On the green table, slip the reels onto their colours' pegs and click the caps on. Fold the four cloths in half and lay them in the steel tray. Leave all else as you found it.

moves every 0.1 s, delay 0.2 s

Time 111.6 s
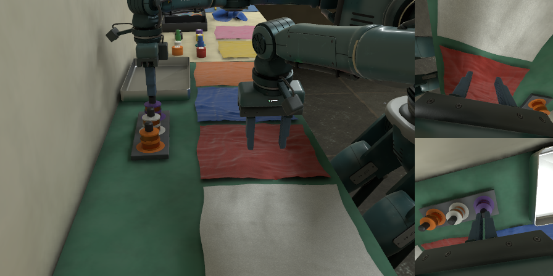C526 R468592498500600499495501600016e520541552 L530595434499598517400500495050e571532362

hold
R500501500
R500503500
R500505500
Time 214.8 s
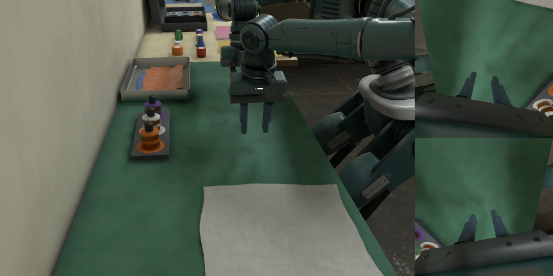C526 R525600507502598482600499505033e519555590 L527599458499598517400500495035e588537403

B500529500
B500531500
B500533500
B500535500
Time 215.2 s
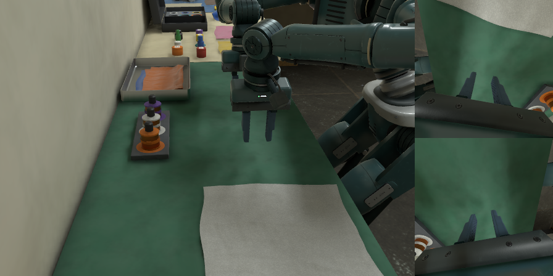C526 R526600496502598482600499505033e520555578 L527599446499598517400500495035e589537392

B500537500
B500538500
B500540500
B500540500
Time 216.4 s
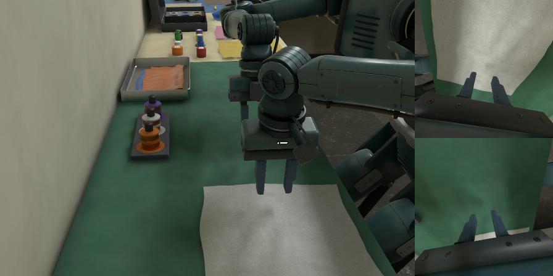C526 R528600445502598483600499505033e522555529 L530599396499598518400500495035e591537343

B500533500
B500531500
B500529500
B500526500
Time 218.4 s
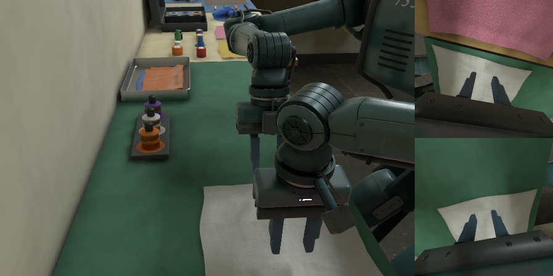C526 R530602417502598483600499505033e524557501 L531601367499598517400500495035e592538314

R504510500 L501511499
R503510500 L501511499
R502509500 L501509500500499501500
R501508500 L500508500
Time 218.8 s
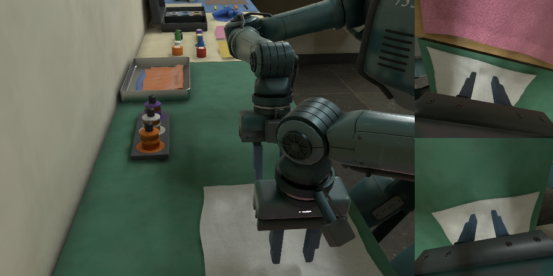C526 R532606417502598482600499505033e524559501 L532605367499598517400500495035e592539314

R501507500 L500507500
R500506500 L500506500
R500505500 L500504500
R500503500 L500503500
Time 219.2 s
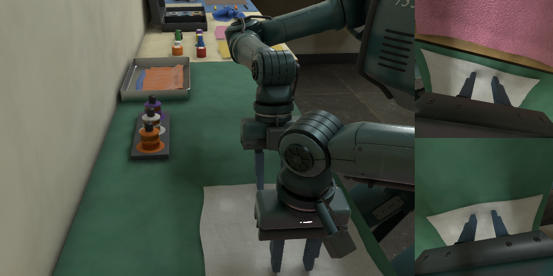C526 R532609417502598483600499505033e524560501 L532609367498598517400499494035e592539314

R500502500 L500502500
L500501500500500500497
L500502500500500500496
L500501500500500500509
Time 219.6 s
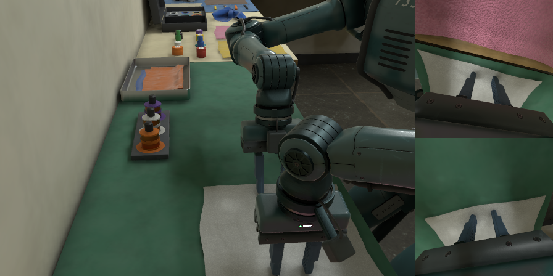C526 R532610417501598482600500505033e525561501 L532610367498598517400499494035e592539314

hold
hold
hold
hold
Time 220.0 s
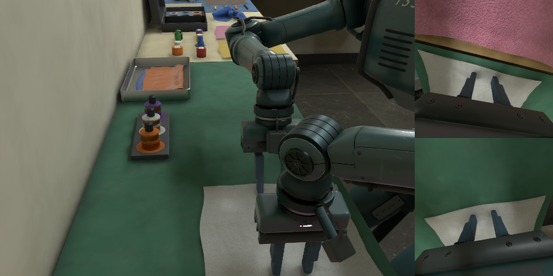C526 R532610417501598482600500505033e525561501 L532610367498598517400499494034e592539314

R502502500500499500494 L501502500500500499493
R503502500500499500490 L503502500500500499490
R504502500 L504502500
R503502501500500499492 L504502500
R504502501 L505502500
R503502500 L505502500500500499490
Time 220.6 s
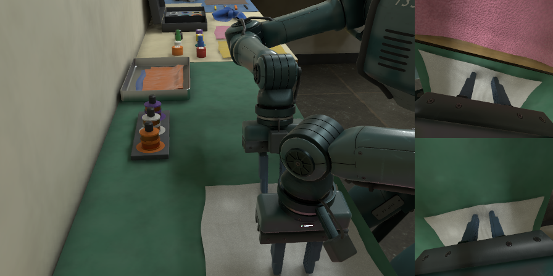C526 R533610417501598482600500506020e525561501 L532610367498599517400499494034e592539314

R503502500501500500500 L503502500500500499493
hold
hold
R502502500500500499503
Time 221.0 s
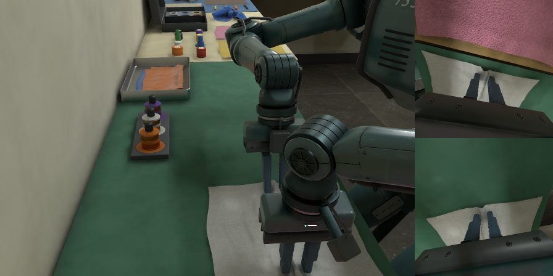C526 R534610417501598482600500506017e525561501 L533610367498599517400499494018e593539314

hold
hold
R503502500500500499493 L503502500500500499494
R504502500500500499490 L504502500500500499491
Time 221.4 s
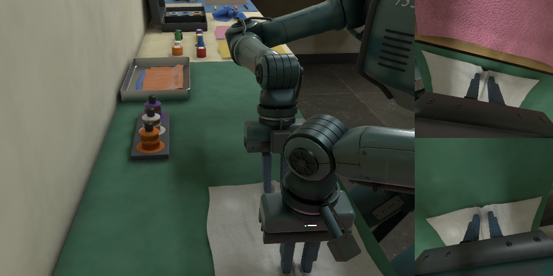C526 R534610417502598482600499506019e525561501 L533610367498599517400499494018e593539314

R504502501 L505502500
R504502501500500499497 L504502500501500500497
R504502500 L505502500
R504502500501500500504 L504502500500500499504
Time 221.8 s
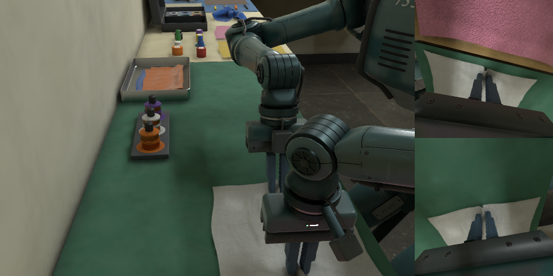C526 R535610417502598482600499506005e525561501 L534610367499599517400500494005e594540314

hold
L502502500
R502502500500500499500
R502502500500500499495 L502502500500500499495
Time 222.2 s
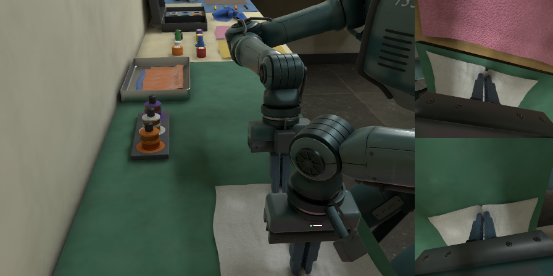C526 R536610417502598483600499506005e525561501 L535610367498598517400499494005e595540314

hold
hold
hold
hold
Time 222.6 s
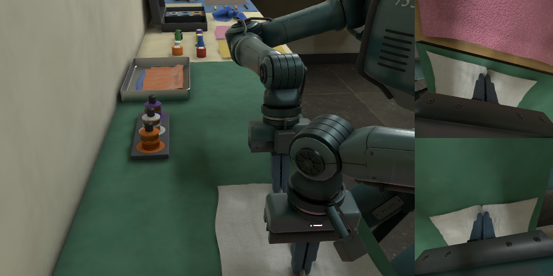C526 R536610417502598483600499506002e525561501 L535610367499598517400500494002e595540314

hold
R501501500 L502500500
R501499500 L502499500
R501496500 L501495500
R501492500 L500492500
R501488500 L500489500500500501500
R500486500500500501500 L500486500
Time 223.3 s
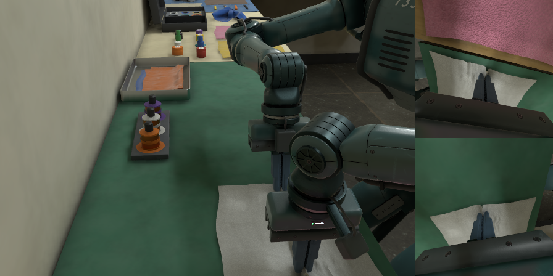C526 R536608417502598483600499506002e524560501 L535607367499598517400500494002e595540314

R500483500 L500483500
R500480500 L499480500
R500478500500500501500 L500478500500500501500
R500476500 L500476500
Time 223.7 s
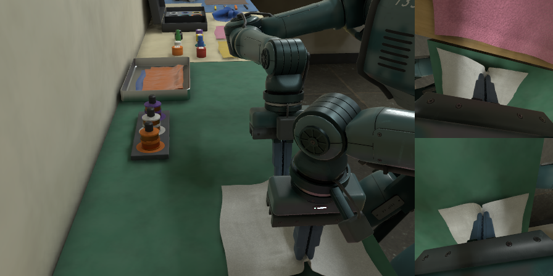C526 R536602417502598482600499506002e524557500 L535601367498598517400499494002e597539314

R500475499500500501500 L500475500
R500474499 L500475500
R500474500500500501500 L500474501500500501500
R500475500 L499475501
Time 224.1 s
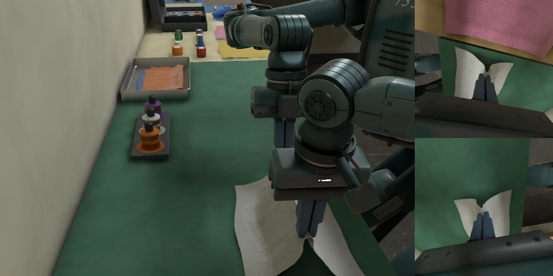C526 R536591417500598482600501506002e523551499 L536591367497598517400498494002e598538314

R499475500500500501500 L499475501
R498476502500500501500 L499476501500501501500
R497477505500500502500 L498477505500501502500
R495480509500500503500 L496479509500500502500
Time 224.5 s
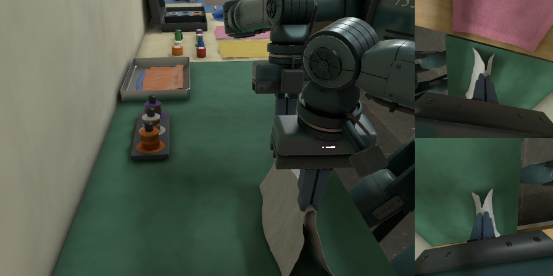C526 R536581417499598482600502506002e522545498 L535580368496598517400497494002e597537314

R492482513500500504500 L494481513500500503500
R490484516500500504500 L492483516500500504500e488487503
R489486518500500504500 L492485519500500505500e486487504
R490488520500500504500 L492487521500500505500
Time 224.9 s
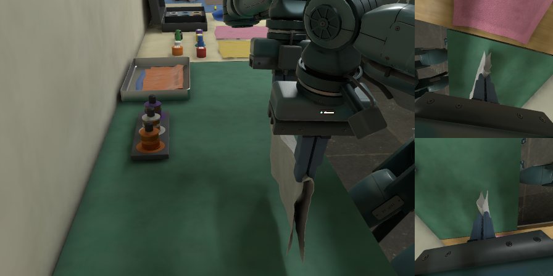C526 R533573422494598482600507506002e522540502 L533572373492598517400493495002e593533314

R491491521500500503500e501491522 L493492522500500503500
R492494523500500503500e502488527 L493495523500500502500
R492498524500500502500e503491528 L493497524500500502500
R493499524500500502500 L493498524500500502500
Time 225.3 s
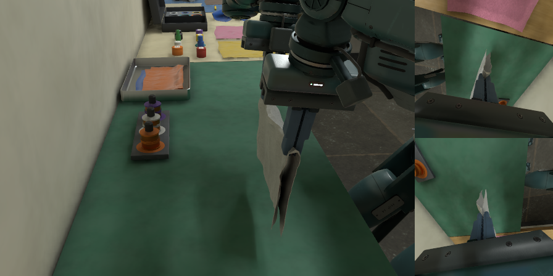C526 R529569431489598482599512506002e522536512 L530568382487598517401488495002e585528317

R493499525 L492499525500500502500
R493499525500500501500 L492500525500500502500
R493500525500500501500 L493500525500500502500
R494500524500500502500 L494499524
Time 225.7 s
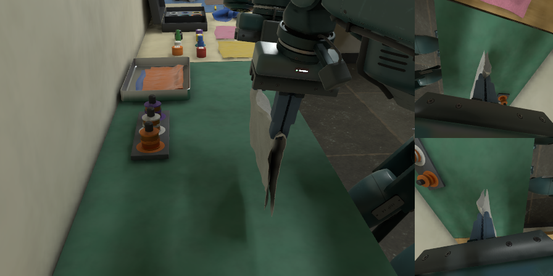C526 R525568441487597481599514506002e524536523 L527567392484597516401485495002e576524321

R494499524 L494499523501500502500
R494499523500500502500 L493499522
R494499521 L494499521500500502500
R494500519501500501500 L495499520e484490513
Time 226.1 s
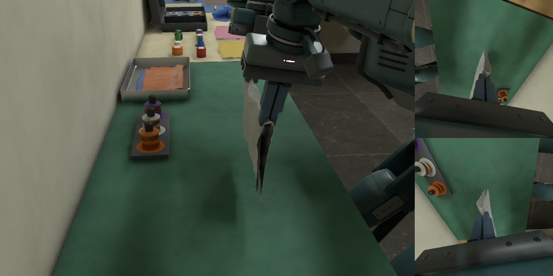C526 R523568451484597481598517506002e527537533 L524567402482597517402483495002e567521326

R495500517501500501500 L495500517500500501500e487490512
R496499515 L495499515500500501500
R496499514500500501500 L496499513500500502500
R497500512500500501500 L497500512
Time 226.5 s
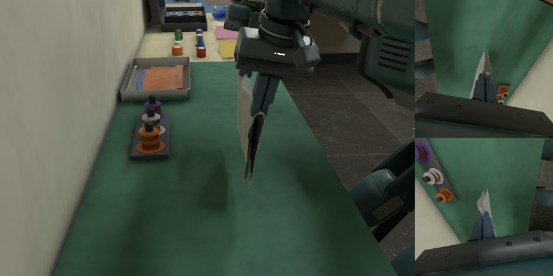C526 R521568458483597482598518506002e530538540 L522567409481597516402481495002e561517331

R497500510 L498500511
R498500509500500501500 L498500509
R498500508 L498500507
R498500506 L498500506
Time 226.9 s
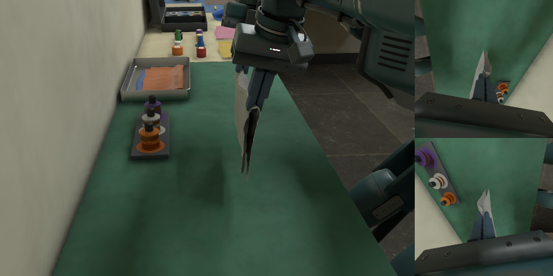C526 R519568463482597482598520506002e532538544 L521566414479596516402480495002e557516334

R498499504 L498499504500500501500
L499500503
R500500501 L500500501
hold
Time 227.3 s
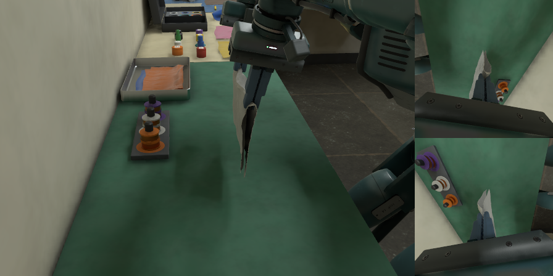C526 R519568465482597482598520506002e533538546 L520566416479596516402479495002e556515336

R500500500
hold
hold
hold
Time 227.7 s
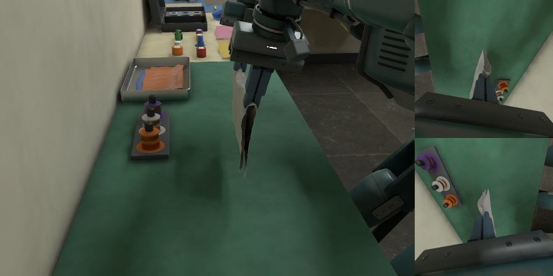C526 R519568465481597482598520506002e533539546 L520566416479596516402479495002e556515336

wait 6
B500499500
B500496500
B500492500
B500488500
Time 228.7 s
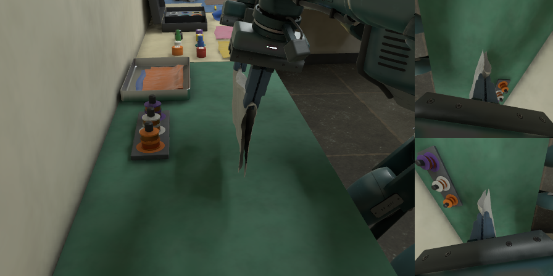C526 R519568465481597482598520506002e533538546 L520566416479596516402479495002e556515336

B500485500
B500482500
B500479500
B500475500
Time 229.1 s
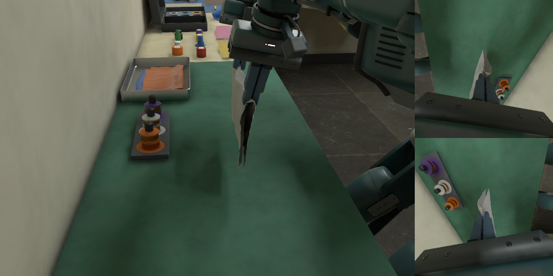C526 R518568471481597482598520506002e533538552 L520566422479596516402479495002e556515342

B500473500
B500470500
B500468500
B500466500
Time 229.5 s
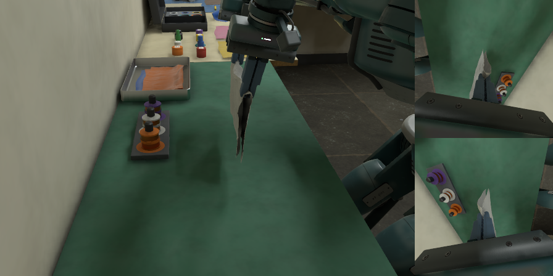C526 R518568482481597482598520506002e532538564 L519566433479596516402479495002e555515353

B500464500
B500463500
B500461500
B500460500
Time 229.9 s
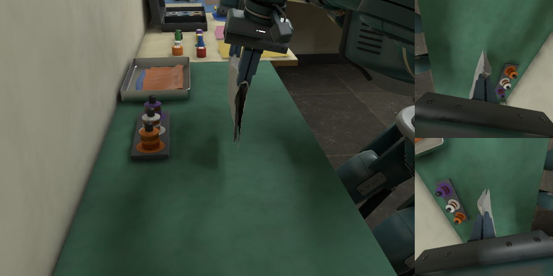C526 R517568495481597482598520506002e532538578 L519566446479596516402479495002e554515368

B500459500
B500460500
B500460500
B500460500
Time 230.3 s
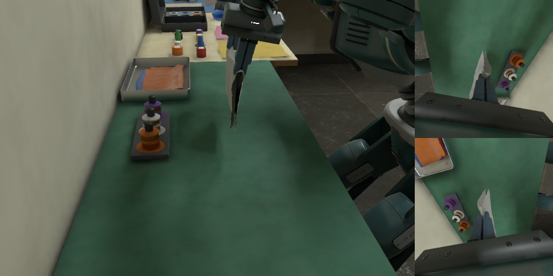C526 R517568512481597482598520506002e531538595 L518566463479596516402479495002e554515385

B500460500
B500461500
B500462500
B500464500
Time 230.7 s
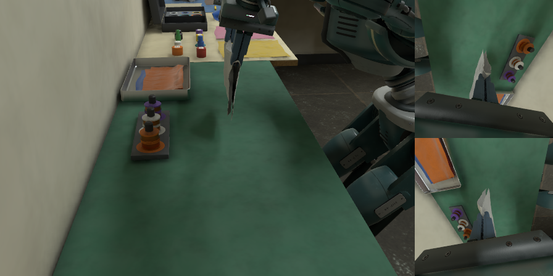C526 R516568529481597482598520506002e530538612 L517566480479596516402479495002e553515402

B500465500
B500468500
B500470500
B500473500
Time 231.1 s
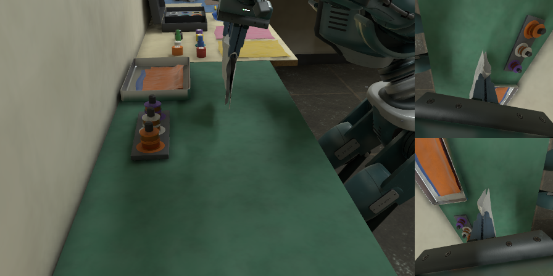C526 R515568544481597482598520506002e529538627 L516566495479596516402479495002e552515416

B500475500
B500478500
B500481500
B500485500
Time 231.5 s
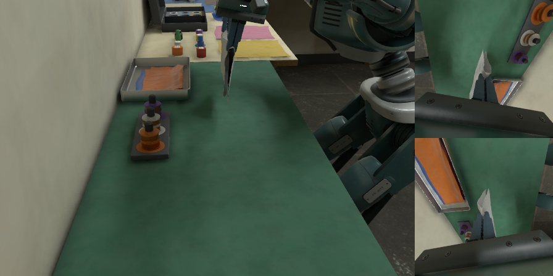C526 R514568555481597482598520506002e529539637 L516566506479596516402479495002e552515427

B500488500
B500491500
B500495500
hold
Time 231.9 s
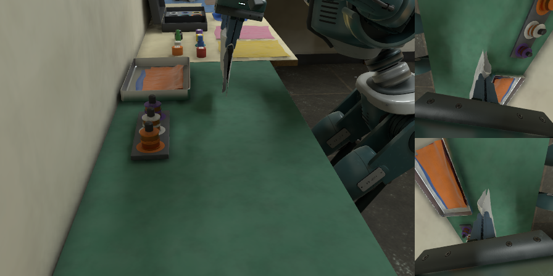C526 R514568561481597482598520506002e528539643 L515566512479596516402479495002e551515432

hold
hold
hold
R499500501 L499500501
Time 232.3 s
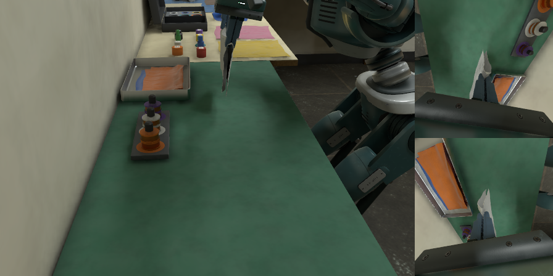C526 R514568562481597482598520506002e528538643 L515566513479596516402479495002e551515433

R498500503 L498500503
R495499505500500501500 L495499505500500501500
R493499507 L493499507
R491498510500500501500 L491499510500500501500
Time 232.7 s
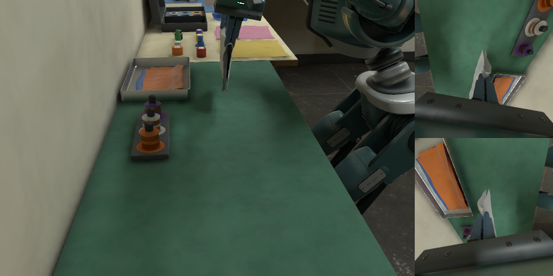C526 R513568563481596482598520506002e529539644 L514566514478596516402479495002e550515434

R489498513500500501500 L489498513500500502500
R486498516500500502500 L487498516
R484498518500500503500 L484497518500500502500
R481497520500500503500 L481497521500500503500
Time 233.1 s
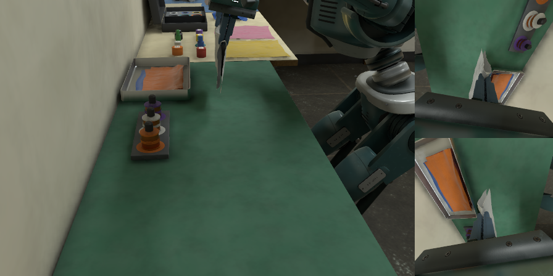C526 R509567568479596482597522506002e532539648 L510565519476596516403477495002e546514439

R479497523500500502500 L480496523500500503500
R478497525500500503500 L478496524500500503500
R476496526500500503500 L477496526500500504500
R475496524500500503500 L476497525500500504500
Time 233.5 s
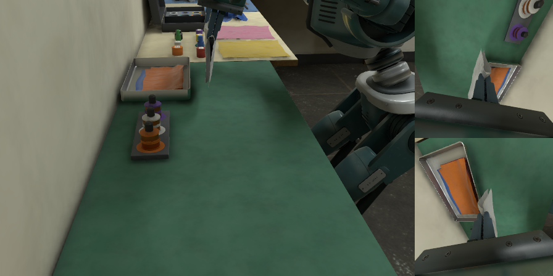C526 R499565578475595481596526506002e536540654 L500564529472595516404473495002e539512448

R474497523500500504500 L474497523500500504500e488496526
R472498521500500504500 L472498520500500504500e490497524
R471498518500500504500 L470498517500500504500
R468498514500500504500 L468499514500500504500
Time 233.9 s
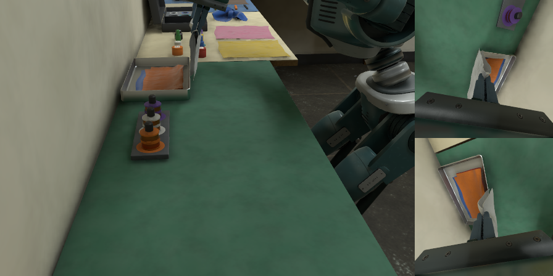C526 R489564587471594481595530506002e540540657 L491563538468593515405468495002e534511459

R467499512500500505500 L467499512500500504500
R466500511500500505500 L467499511500500505500
R466499511499500505500 L466500511500500505500
R467500510499500504500 L467500510500500505500
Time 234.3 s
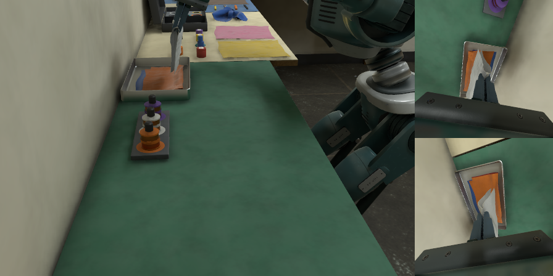C526 R475564592466592481593536506002e539541656 L477562543463592515407463495002e530513467

R469500509500501504500 L469501508500500505500
R471502506500500504500 L471502506500500504500
R473503503500500504500 L473504504500500503500
R475505501500500504500 L475505501500500503500
